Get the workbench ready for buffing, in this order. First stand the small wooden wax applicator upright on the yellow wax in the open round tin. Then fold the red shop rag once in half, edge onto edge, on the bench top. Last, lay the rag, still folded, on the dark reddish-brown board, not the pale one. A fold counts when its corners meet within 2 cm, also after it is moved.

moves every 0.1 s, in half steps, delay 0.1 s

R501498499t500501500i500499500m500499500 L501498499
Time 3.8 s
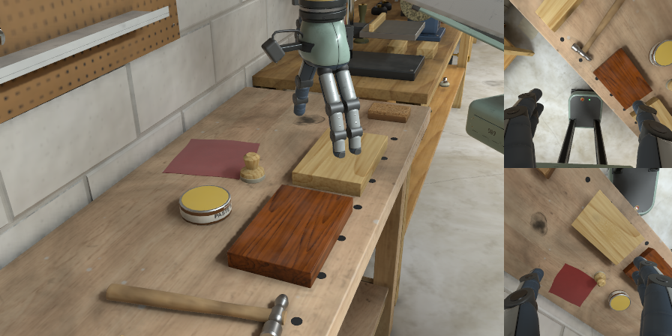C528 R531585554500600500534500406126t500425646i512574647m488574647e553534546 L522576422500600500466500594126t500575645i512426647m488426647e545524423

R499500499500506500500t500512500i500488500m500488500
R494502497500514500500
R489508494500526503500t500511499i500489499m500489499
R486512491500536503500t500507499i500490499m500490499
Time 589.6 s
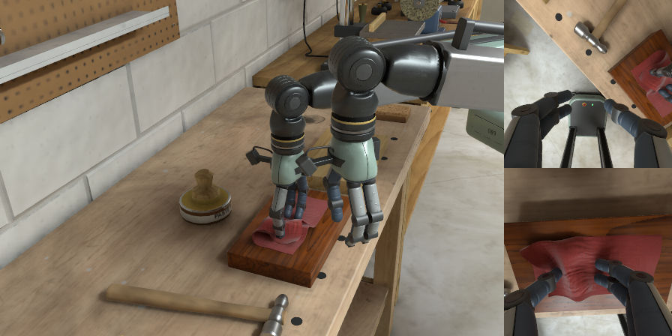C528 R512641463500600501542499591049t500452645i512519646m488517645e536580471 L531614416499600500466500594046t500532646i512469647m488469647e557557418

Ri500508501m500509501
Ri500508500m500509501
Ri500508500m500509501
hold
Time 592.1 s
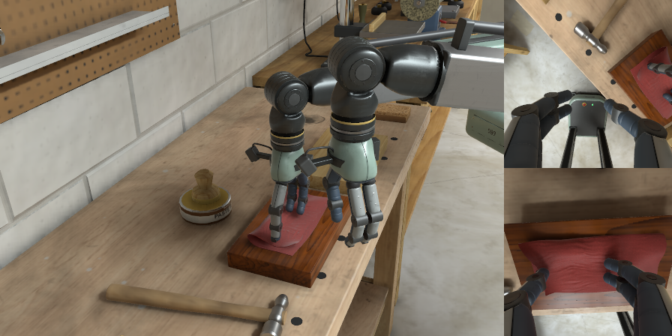C528 R512638463499600501542500591080t500433646i512531646m488530647e537576471 L531614416499600500466500594046t500532646i512469647m488469647e557557418

R511464500497500520500
R508476500
hold
R500496500
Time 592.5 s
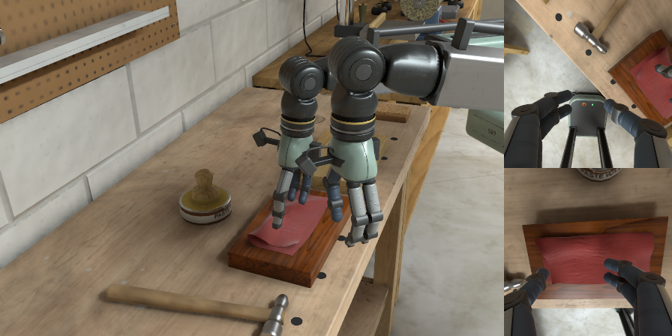C528 R513632463490600499542505591081t500433646i512531646m488531647e543573472 L531614416499600500466500594046t500532646i512469647m488469647e557557418

R500498500t500502500i500503500
Rt500514503i500511501
Rt500517503i500511501
Rt500517502i500511500
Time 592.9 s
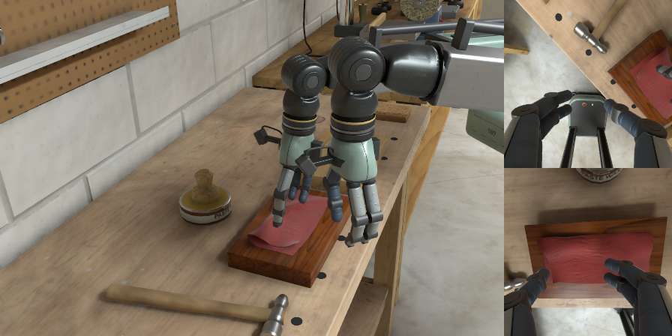C528 R513632463490599499542505591077t500440647i512536647m488531647e543573472 L531614416499600500466500594046t500532646i512469647m488469647e557557418

Rt500517501i500511500
Rt500517500i500511500
Rt500517499i500511499
Rt500514498i500511499
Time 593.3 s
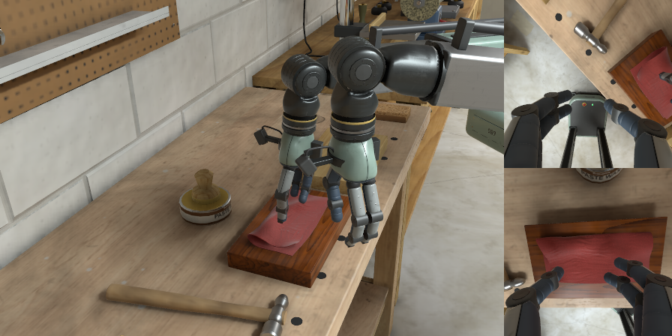C528 R513632463490600499542505591062t500461648i512549647m488531647e543573472 L531614416499600500466500594046t500532646i512469647m488469647e557557418

Rt500510498i500511498
Rt500507498i500511498
Ri500511498
Ri500509498
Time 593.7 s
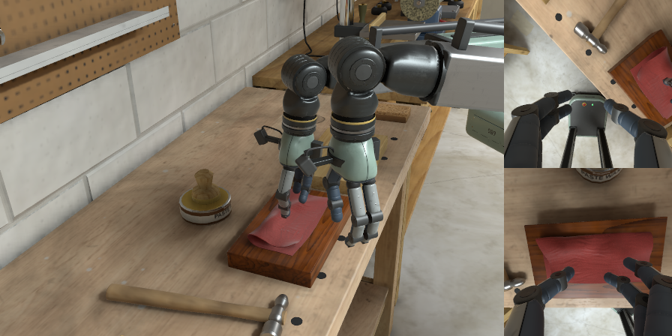C528 R513632463490600499542505591056t500473646i512562645m488531647e543573472 L531614416499600500466500594046t500532646i512469647m488469647e557557418

Ri500507499
Ri500506499
Ri500501501
hold
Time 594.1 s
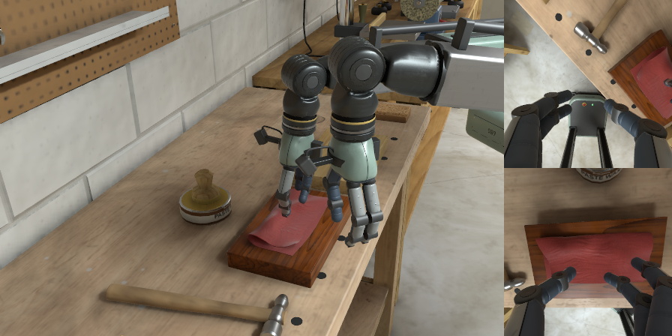C528 R513632463490600499542505591059t500474646i512571644m488531647e543573472 L531614416499600500466500594046t500532646i512469647m488469647e557557418

Ri500507498
Ri500509497
Ri500509497
Ri500507498
Ri500505498
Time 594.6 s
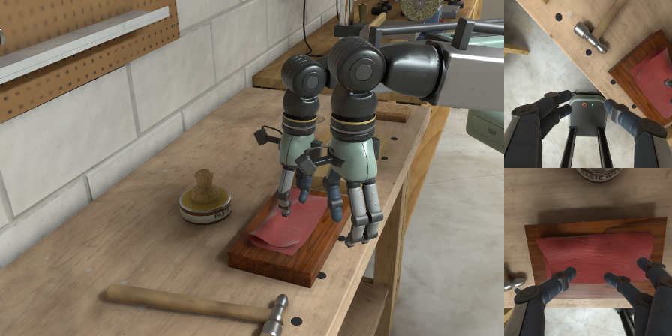C528 R513632463490600499542505591063t500474646i512578642m488531647e543573472 L531614416499600500466500594046t500532646i512469647m488469647e557557418

Ri500505498
Ri500505498
hold
Ri500503499
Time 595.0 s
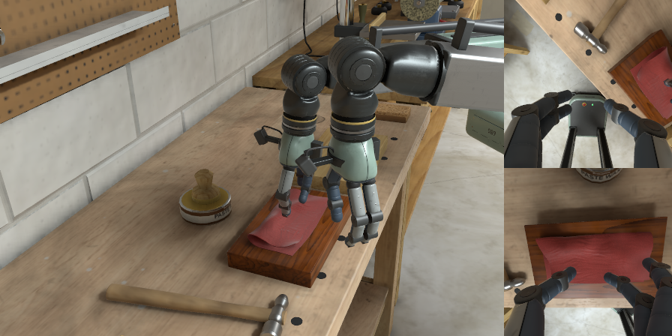C528 R513632463490600499542505591067t500474646i512586639m488531647e543573472 L531614416499600500466500594046t500532646i512469647m488469647e557557418

Ri500503499
Ri500503499
Ri500503499
Ri500503498
R503504489500504497500i500504498
R508514473499508493500
R512522458497512489500
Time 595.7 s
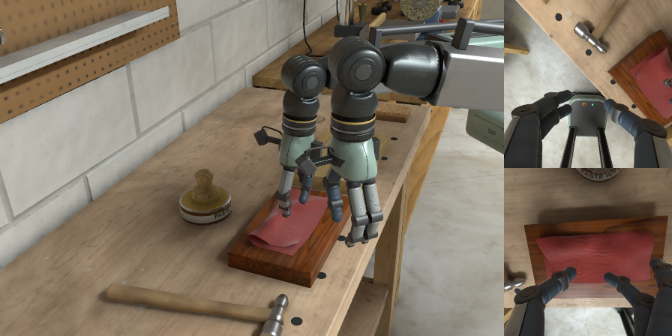C528 R514633461492600499544504590070t500475646i512592637m488531647e542574470 L531614416499600500466500594046t500532646i512469647m488469647e557557418

R514528451496514487500i500503498
R512528458497512489500i500503498
R508526473i500503498
R503520489499504499500
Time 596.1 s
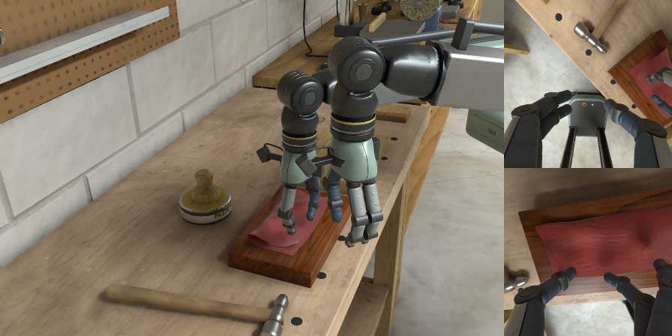C528 R516638454498600498550502586071t500475646i512595635m488531647e540578465 L531614416499600500466500594046t500532646i512469647m488469647e557557419

hold
hold
R500498500500500500500
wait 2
R501500501
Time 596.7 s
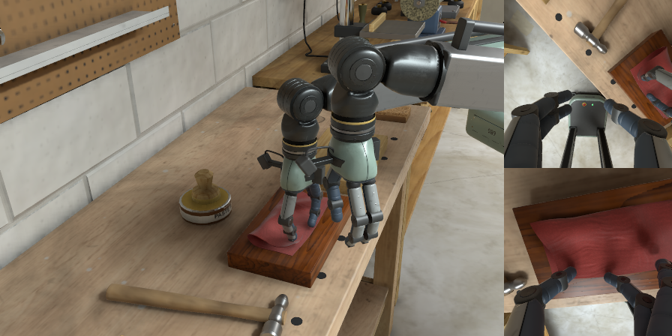C528 R516640454498600498551503586072t500475646i512596634m488531647e540579465 L531614416499600500466500594046t500532646i512469647m488469647e557557418

R501504501
R501506501
R500506500
R501504499
R501504499
